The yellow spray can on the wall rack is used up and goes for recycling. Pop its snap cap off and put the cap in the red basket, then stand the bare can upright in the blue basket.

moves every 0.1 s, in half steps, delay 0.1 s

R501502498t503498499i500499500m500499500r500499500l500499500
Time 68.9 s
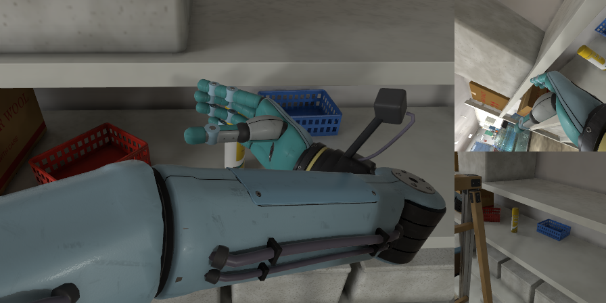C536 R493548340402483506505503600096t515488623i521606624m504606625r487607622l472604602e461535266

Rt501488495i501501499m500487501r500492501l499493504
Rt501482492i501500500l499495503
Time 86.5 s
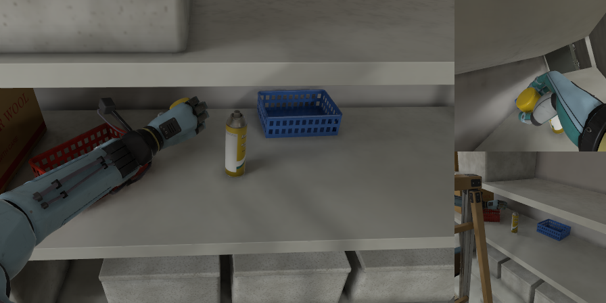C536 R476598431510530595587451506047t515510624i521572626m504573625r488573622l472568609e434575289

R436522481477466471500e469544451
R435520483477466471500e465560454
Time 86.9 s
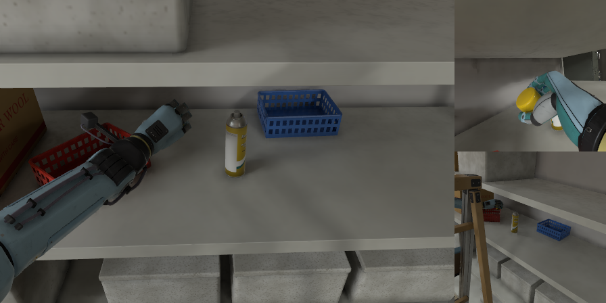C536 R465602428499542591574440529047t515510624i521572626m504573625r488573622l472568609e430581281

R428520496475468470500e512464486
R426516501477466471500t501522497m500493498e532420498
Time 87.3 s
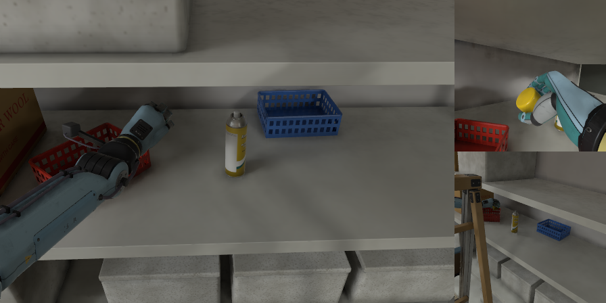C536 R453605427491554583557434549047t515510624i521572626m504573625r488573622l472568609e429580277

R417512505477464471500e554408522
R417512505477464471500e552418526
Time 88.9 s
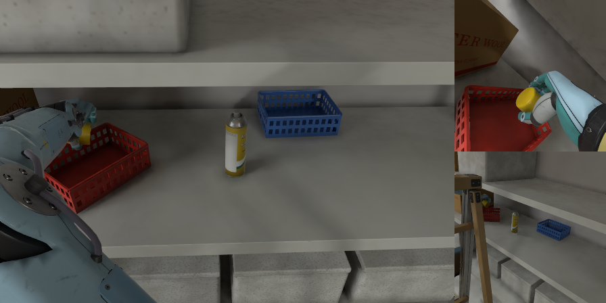C536 R409615430492590543478456587047t516510624i521572626m504573625r488573622l472568609e451554297

hold
hold
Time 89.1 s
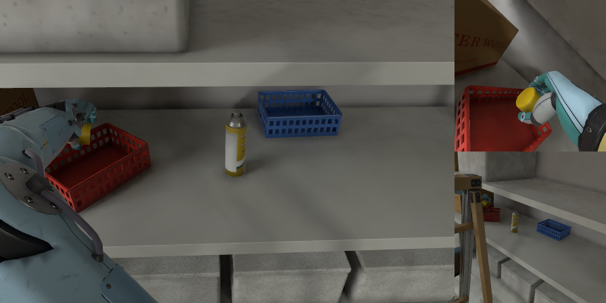C536 R409614430492590543478456587047t516510624i521572626m504573625r488573622l472568609e451554297

R501538498
R501576498
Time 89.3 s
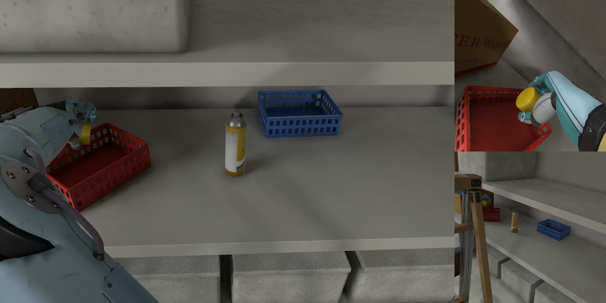C536 R409615430491590543478456587047t516510624i521572626m504573625r488573622l472568609e451554297

R501606498
R501610498
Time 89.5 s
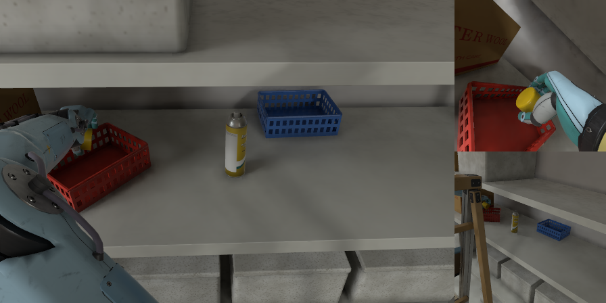C536 R409621430491590543478456587047t516510624i521572626m504573625r488573622l472568609e451555298

R503600499
R503586499
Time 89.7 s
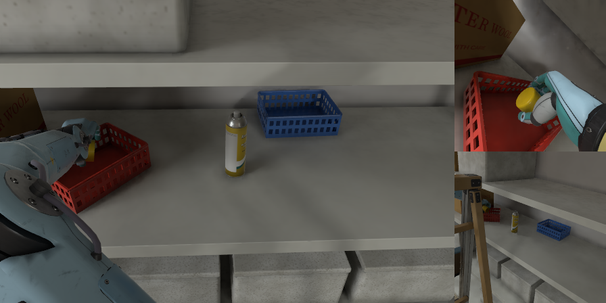C536 R409630430491590543478456587047t516510624i521572626m504573625r488573622l472568609e449558300

R501572498
R501556498
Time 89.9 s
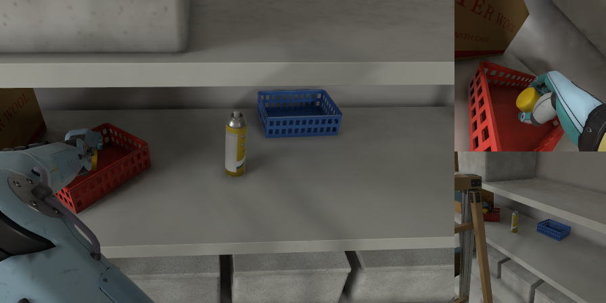C536 R409636430491590543478456587047t516510624i521573626m504573625r488573622l472568609e448561302

R501538498
hold
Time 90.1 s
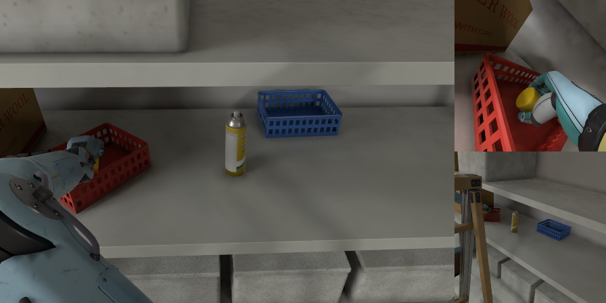C536 R409641430491590543478456587047t516510624i521572626m504573625r488573622l472568609e447563303

hold
hold
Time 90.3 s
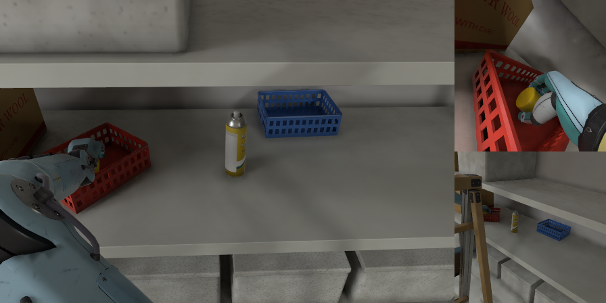C536 R409642430491590543478456587047t516510624i521572626m504573625r488573622l472568609e447564303

hold
R501500498t500517498i500491498m500495499r500497499
R501498498t500506500i500497500m500498500r500499500
Rt500499500i500501500m500501500r500501500
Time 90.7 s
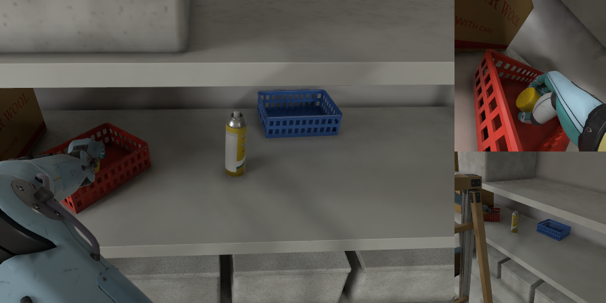C536 R409642430491590543478456587048t516510624i521573626m504573625r487573622l472568609e447564304

R501496498l500501500
Ri500501500m500501500r500501500l500502500
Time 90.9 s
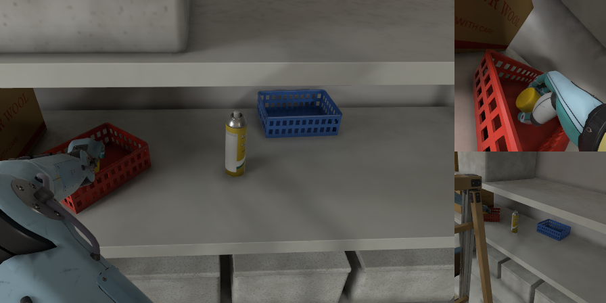C536 R409642430491590543478456587050t516508624i521573626m504573626r487573622l472568609e447564303

R501496498t500500499i500501500m500501500r500501500
Rt500498500i500503500m500503500r500503500l500504500
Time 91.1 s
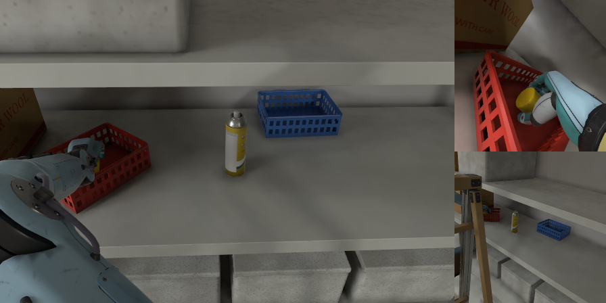C536 R409642430491590543478456587051t516508624i521574626m504574626r487574622l472569609e447564303

R501488498t500495500i500508500m500508500r500509500l500508500
R501450498t500493501i500512500m500512500r500513500l500514500
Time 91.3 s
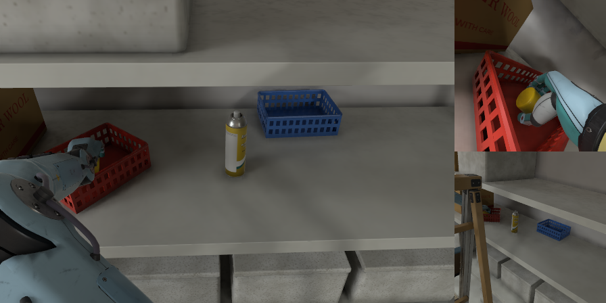C536 R409642430491590543478456587053t516507624i521575626m504575626r487575622l472571610e447564303

R503406499t500492500i500513500m500513500r500514500l501515500
R509376500504504506500t500492500i500512500m500512500r500512500l501515498
